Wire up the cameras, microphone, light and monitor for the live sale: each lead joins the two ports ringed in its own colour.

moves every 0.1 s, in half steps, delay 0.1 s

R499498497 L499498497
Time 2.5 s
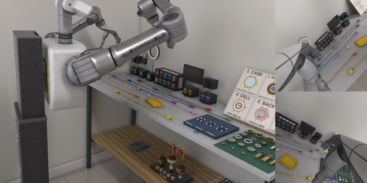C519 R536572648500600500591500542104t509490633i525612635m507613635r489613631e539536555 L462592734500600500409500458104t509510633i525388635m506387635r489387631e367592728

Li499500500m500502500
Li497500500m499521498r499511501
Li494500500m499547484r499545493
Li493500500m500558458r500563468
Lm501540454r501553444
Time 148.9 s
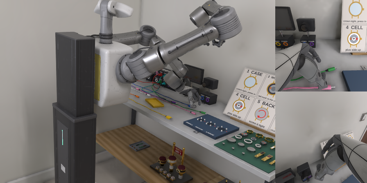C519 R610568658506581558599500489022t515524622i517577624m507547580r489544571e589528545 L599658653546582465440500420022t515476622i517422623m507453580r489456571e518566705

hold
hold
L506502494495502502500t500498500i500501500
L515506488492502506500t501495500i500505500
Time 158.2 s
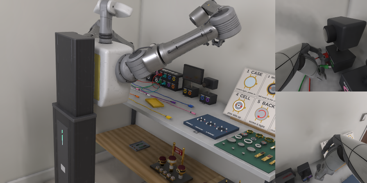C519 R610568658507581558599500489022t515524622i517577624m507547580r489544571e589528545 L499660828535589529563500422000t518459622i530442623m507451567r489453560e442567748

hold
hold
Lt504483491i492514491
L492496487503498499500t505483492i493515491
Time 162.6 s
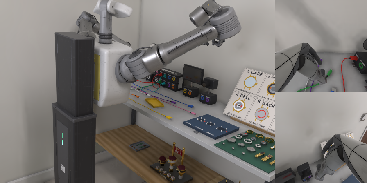C519 R610568658507581558599500489022t515524622i517577624m507547580r489544571e589528545 L479650798529582550586500450000t518461620i519437621m507453579r489456570e423555745

L511508491500466500500r500500501
L511508491500466500500
L512508489500466500500e563514509
L512510489500466500500
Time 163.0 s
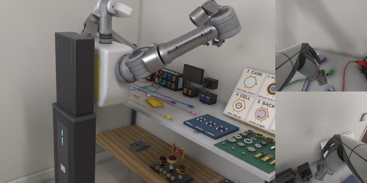C519 R610568658507581558599500489022t515524622i517577624m507547580r489544571e589528545 L480652796516582556596500473010t517468622i518430623m507453580r489457571e434558747

L511512491500468500500
L511518491500472500500
L509520492500476500500
L506516494500482500500
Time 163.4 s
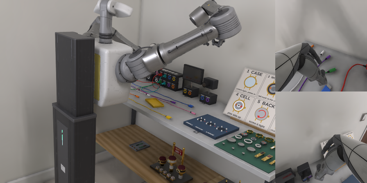C519 R610568658507581558599500489022t515524622i517577624m507547580r489544571e589528545 L483656795504581558600500494010t517468622i518430623m507453580r489457571e444563748

L501508496
L499500497500498500500
hold
L499496497
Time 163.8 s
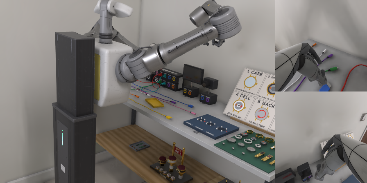C519 R610568658507581558599500489022t515524622i517577624m507547580r489544571e589528545 L483657795501582558600500498010t517468622i518430623m507453580r489457571e445564748

L500498500
L501504515
L500512532
L499516540500498500500
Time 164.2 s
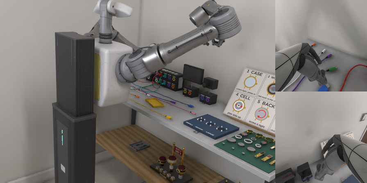C519 R610568658507581558599500489022t515524622i517577624m507547580r489544571e589528545 L483658798501582558600500498010t517468622i518430623m507453580r489457571e446566748

L499516540
L502518532
L499522523
L501524511
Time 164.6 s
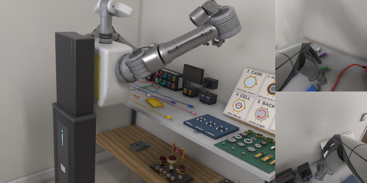C519 R610568658507581558599500489022t515524622i517577624m507547580r489544571e589528545 L483663806500582557600500499010t517468622i518430623m507453580r489457571e449570748

L499524502
L498514499
hold
Li500501500
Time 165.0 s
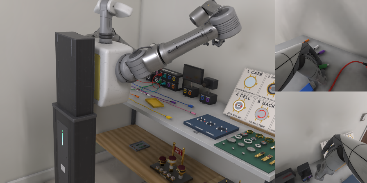C519 R610568658507581558599500489022t515524622i517577624m507547580r489544571e589528545 L483666806501582558600500499010t517468622i518430623m507453580r489457571e450573748

L499500497t500495499i501506498m500500498r500500498
Lt501490497i502510496m500500496r500500497
Lt501488497i502511496r500500497
Lt500491498i501508498m500500497r500500497
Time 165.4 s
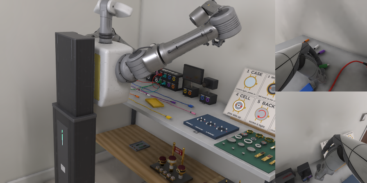C519 R610568658507581558599500489022t515524622i517577624m507547580r489544571e589528545 L483667806501582558600500499000t518461620i520438620m507453577r489456569e450573748

Lt500496500i500504500m500500497r500500497
L499496497t500499501i500501501m500500497r500500497
L499490497t500500501i500500501m500500497r500500497
L501484498t500498500i500502500m500500497r500499497
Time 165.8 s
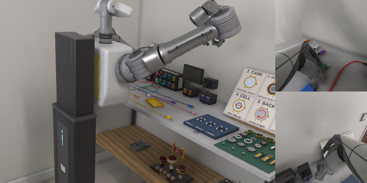C519 R610568658507581558599500489022t515524622i517577624m507547580r489544571e589528545 L483666806501582558600500499000t518461621i519437622m507453573r489456565e450572748

L500478500m500500497
L498474499t500497499i500503499m500499498r500499498
L499470497t500497499r500499499
L499470497t500497499r500499499
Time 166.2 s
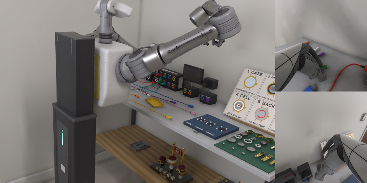C519 R610568658507581558599500489022t515524622i517577624m507547580r489544571e589528545 L483661806501582558600500499000t518461621i519438623m507452570r489455562e449570748

L499480497t500497499
Lt500497499
Lt500497499
Lt500497499
L501496498t500495499i501505499
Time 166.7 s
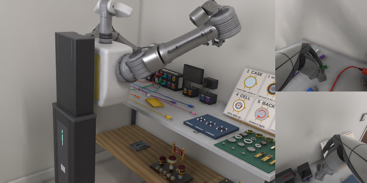C519 R610568658507581558599500489022t515524622i517577624m507547580r489544571e589528545 L483659806501582558600500499000t518460621i519438623m507452570r489454562e448568748

L502486505500508500500t501490497i502510496r500500501
L504478512498520499500t501485494i503515492r500499500
L504474518496528501500t501484493m500499499r500499499
L506476521496532501500t502483493i503516491
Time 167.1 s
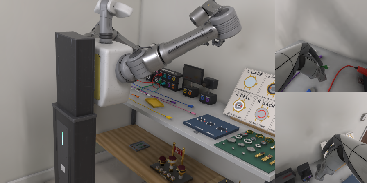C519 R610568658507581558599500489022t515524622i517577624m507547580r489544571e589528545 L484656809507583556599500487000t518460622i519438623m507452570r489454562e445565748

L507482522496536501500t502483493m500499498
L508490520496538501500t501483493r500500499
L506494521495536502500t502481491i504518489
L506496521495536502500t502478489i504522486e480490497
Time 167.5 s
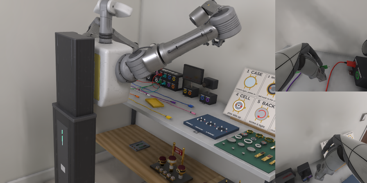C519 R610568658507581558599500489022t515524622i517577624m507547580r489544571e589528545 L486654814520585549592500461000t518460622i519438623m507451568r489453560e438562748

L508496520495538502500t503474487i506525484
L508496520495538502500t503471485i506527481
L506496521497536503500t504468481i506530477
L506498521497536503500t505465478i508532474
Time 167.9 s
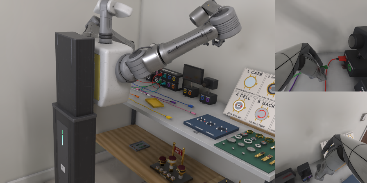C519 R610568658507581558599500489022t515524622i517577624m507547580r489544571e589528545 L489654818530587539578501438000t518460623i519439624m507451568r489453560e433561747

L509500522497532503500t505465478
L514504522497528501500t505465479
L525510525500518500500t505465479
L534516531500508500500t505465478
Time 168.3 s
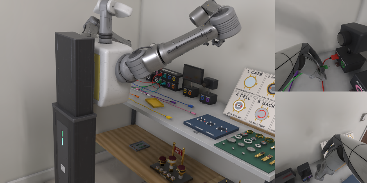C519 R610568658507581558599500489022t515524622i517577624m507547580r489544571e589528545 L492656823535589530565501424000t518459623i519438624m507451568r489453560e432563748

L538518530t505465478
L532516524t505466478
L517508512t505466478
L506500502t504467480i507531476
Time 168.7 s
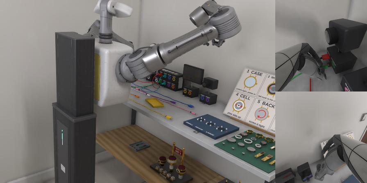C519 R610568659507581558599500489022t515524622i517577624m507547580r489544571e589528545 L499660829535589530564500423000t518459623i519438624m507451568r489453560e440568749

Lt503472484i506528480m500500499r500499499
Lt503477488i505523485m500499497r500499498
Lt502482491i504518489m500499498
L501498498503500497500t501483492i503517490
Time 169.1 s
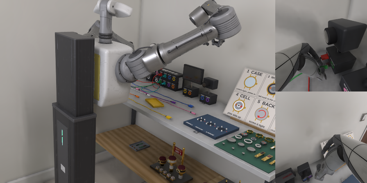C519 R610568658507581558599500489022t515524622i517577624m507547580r489544571e589528545 L499659829535589530564501423000t518460623i519438624m507450565r489453559e440568749

L501496498504500495500t502483492m500501501r500500501
L501496498504500493500t502483492m500501502
L501496498506500494500t502483492
L501496498506500494500t502484492
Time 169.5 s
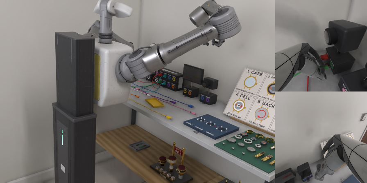C519 R610568658507581558599500489022t515524622i517577624m507547580r489544571e589528545 L499659829539586533564501423000t518459623i522439624m507451567r489453560e439568749

L503496499504500493500t502484492r500501500
L506496502t502484492
L507496504t502484492
L507498504t502484492
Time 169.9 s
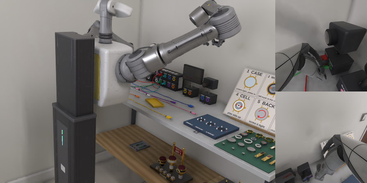C519 R610568658507581558599500489022t515524622i517577624m507547580r489544571e589528545 L500659830542584534564500423000t518459623i522439624m507451567r489453560e439569749

L508498503t502482491i501518488
L509498503t503478489i502521486
L512498502t504475487i503525483
Lt504471484i505527480
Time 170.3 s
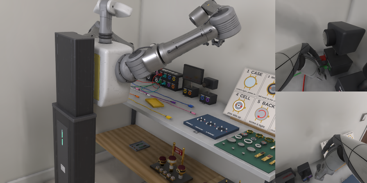C519 R610568658507581558599500489022t515524622i517577624m507547580r489544571e589528545 L502659831542584534564500423000t519454620i520444620m507451567r489454560e441570749

Lt503472484i505524482
Lt504469482i506526480
Lt499502503i499498504m500502513r500503512
Lt500500502i499500503
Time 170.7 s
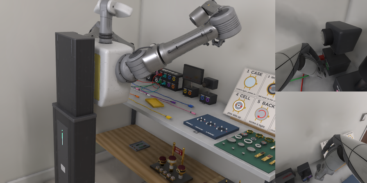C519 R610568658507581558599500489022t515524622i517577624m507547580r489544571e589528545 L502659831542584534564500423000t519455622i520443623m507453574r489456566e441570749

Lt500497499i500502500r500502509
Lt500498498i500501498m500500502r500500502
L499496497t498507500i499493500m500500501
Lt497517501i498483501
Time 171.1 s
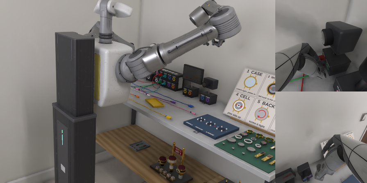C519 R610568658507581558599500489022t515524622i517577624m507547580r489544571e589528545 L502659831542584534564500423000t519457622i519441623m507453580r489457571e441570749

Lt497519501i498481501
Lt498514500i498486500
Li499491500
Li499493500
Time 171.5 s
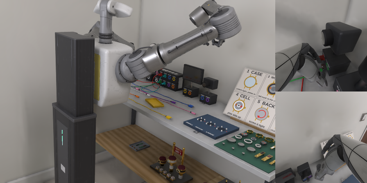C519 R610568658507581558599500489022t515524622i517577624m507547580r489544571e589528545 L502659831542584534564500423020t515475622i518425623m507453580r489457571e441569749

Li499494501
hold
hold
Li498495502
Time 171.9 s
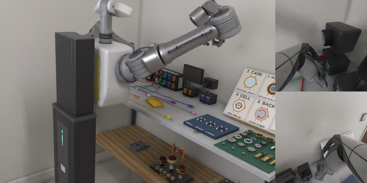C519 R610568658507581558599500489022t515524622i517577624m507547580r489544571e589528545 L502659831541584535564500423022t515476622i517423623m507453580r489457571e441569749

hold
L495492496
L488480492e496484499
L476472483
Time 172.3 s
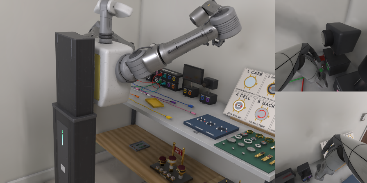C519 R610568658506581558599500489022t515524622i517577624m507547580r489544571e589528545 L501658831541584535564500423023t515476622i516420624m507453580r489457571e440568749

L466474469500500500500i500501500
L460480463i500503499
L465486467i501504499
L476490477
